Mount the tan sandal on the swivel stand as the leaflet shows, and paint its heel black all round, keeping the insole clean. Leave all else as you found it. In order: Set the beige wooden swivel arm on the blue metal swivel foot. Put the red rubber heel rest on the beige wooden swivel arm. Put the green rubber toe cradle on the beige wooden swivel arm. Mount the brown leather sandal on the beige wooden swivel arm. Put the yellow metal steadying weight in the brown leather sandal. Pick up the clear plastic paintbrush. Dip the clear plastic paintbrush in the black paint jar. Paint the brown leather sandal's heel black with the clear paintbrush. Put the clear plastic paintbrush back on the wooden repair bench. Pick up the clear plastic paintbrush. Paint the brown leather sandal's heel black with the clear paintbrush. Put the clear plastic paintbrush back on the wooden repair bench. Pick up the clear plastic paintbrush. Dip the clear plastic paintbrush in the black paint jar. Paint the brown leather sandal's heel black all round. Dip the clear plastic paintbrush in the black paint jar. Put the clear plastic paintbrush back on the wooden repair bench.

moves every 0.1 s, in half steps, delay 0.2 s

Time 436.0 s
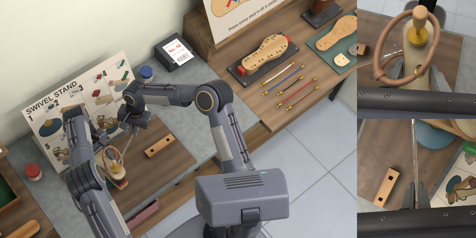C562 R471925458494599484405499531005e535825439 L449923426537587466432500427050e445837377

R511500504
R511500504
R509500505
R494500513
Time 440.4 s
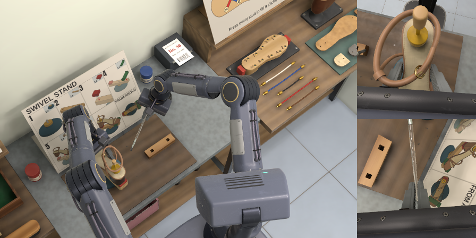C562 R482926477472595491408476532004e553827445 L449923426537587466432500427050e445837377

R505462479483474480500
R495454464479466493500
R489450453478462499500
R489454451478464501500
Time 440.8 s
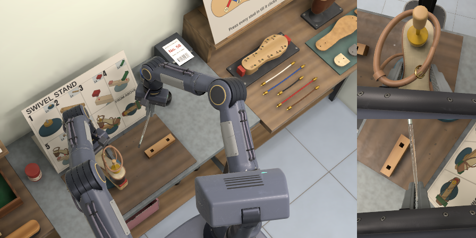C562 R486921477493598480403498523004e545830445 L449923426537586466432500427050e445837377

R487458451480466501500
R490466459484474500500
R494474471490482501500
R498488484496492501500
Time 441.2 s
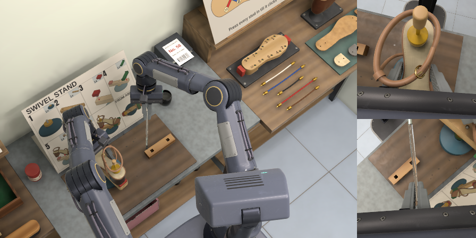C562 R483911467503593463400501494004e541831444 L449923426537587466432500427050e445837377

hold
R502498498
R502498498500500500500
R502500500
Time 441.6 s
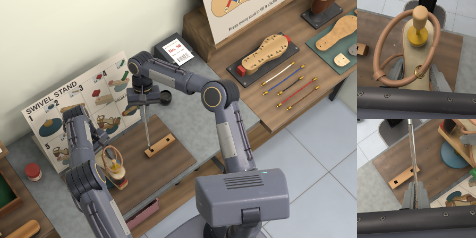C562 R482907463506591459401500486004e540830444 L449923426537587466432500427050e445837377

R512504512502506500500
R525510529504512497500
R544518552508522497500
R559526572512530496500
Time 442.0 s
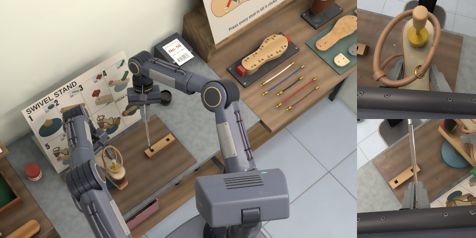C562 R483908464505591459401500488004e541831444 L449923426537587466432500427050e445837377

R573532584516536496500
R582536589517540493500
R586538590517544493500
R588538590517546493500
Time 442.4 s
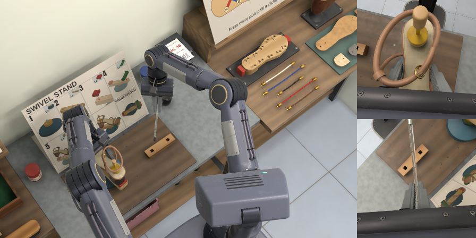C562 R493912476501593464400503504004e547832447 L449923426537587466432500427050e445837377

R585536582518544495500
R585536578517544493500
R586540574519546493500 L501498496
R584542572519546493500 L503496493
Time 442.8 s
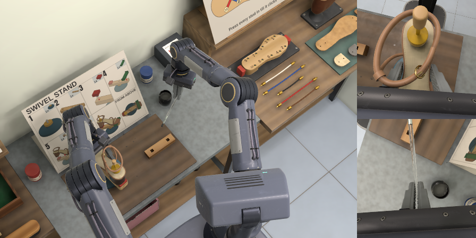C562 R513921498495597478408505540004e556835449 L449923426537587466432500427050e445837377

R579542565517542493500 L507496491
R567544555513536494500 L508498489
R557552544510522497500 L507500491
R548560537506512499500 L503502493
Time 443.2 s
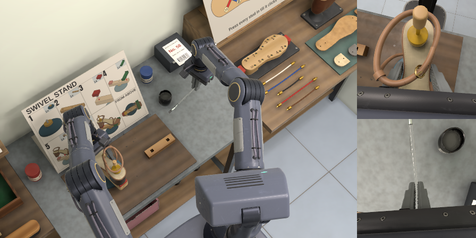C562 R531931514495599491427502568004e562841452 L450923425537587466432500427050e445836377

R537562529504504499500
R527556520
R516544510
R507530503
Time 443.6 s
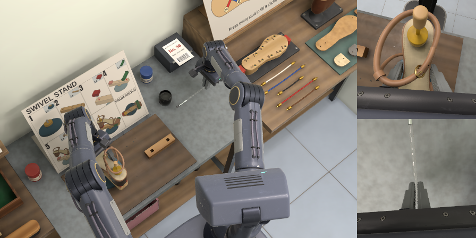C562 R542943522496600496435500576004e564853455 L451923425537587466432500426050e445835376

R500518500
R499512496500500500520 L503502495500500500527
hold
hold
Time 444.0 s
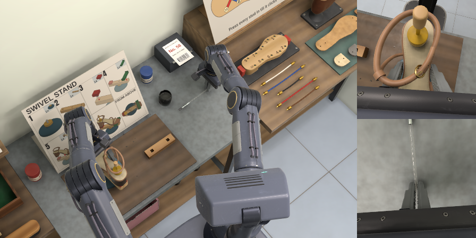C562 R544951524496600497435500576004e563861456 L451923425537587466432500426050e445835376

L499500496
hold
hold
L500498498
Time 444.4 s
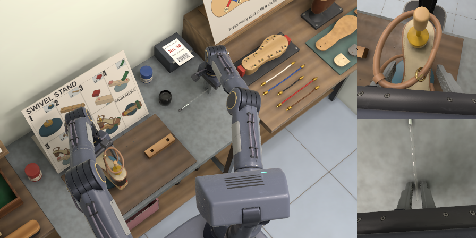C562 R544952524496600497435500576022e563861456 L451923424537587466432500427077e446835376

R499492496
R501482496
R501462496
R505444493502500498500
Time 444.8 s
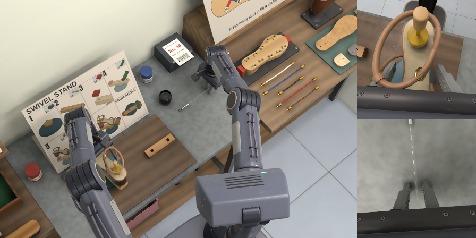C562 R544951524496600496435500576024e563861456 L451923424537587466432500426077e445835376

R508428487504500497500
R513422480504500497500
R519420477503500495500
R519422477503500495500
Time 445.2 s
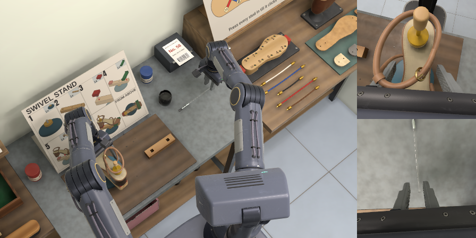C562 R545941523497600498435500576024e565851454 L451923424537587466432500426077e445835376

R513440482
R508464487502500498500
R503484491
R501492496
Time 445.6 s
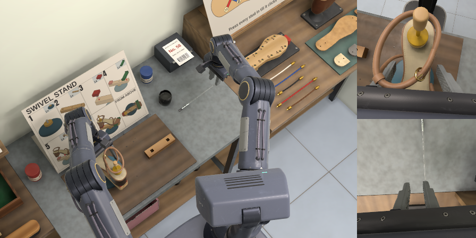C562 R548927519499600500435499576024e569835450 L451923424537587466432500426077e445835376

hold
hold
hold
hold
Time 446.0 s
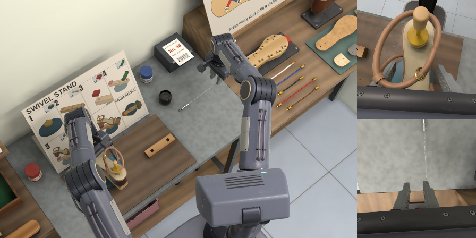C562 R549924518500600501435500576024e569833449 L451923424537587466432500426077e445835376

hold
R497496496
hold
hold
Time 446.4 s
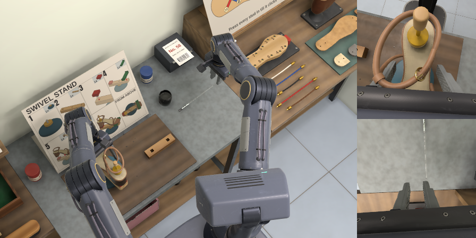C562 R549924518500600501435500576024e569833449 L451923424537587466432500426077e445835376

hold
L494484503
L487466508
L478446517
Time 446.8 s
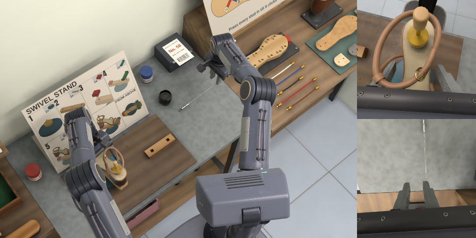C562 R549924518500600501435500576024e569833449 L451923424537587466432500426077e445835376

L473436520
L471430521
L470432515
L465432493
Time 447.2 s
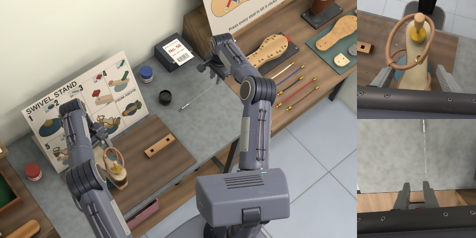C562 R549924518500600501435500576024e569833449 L447913428537587467432500426077e446835377

L459432468
L452428449
L453432444
L460444451
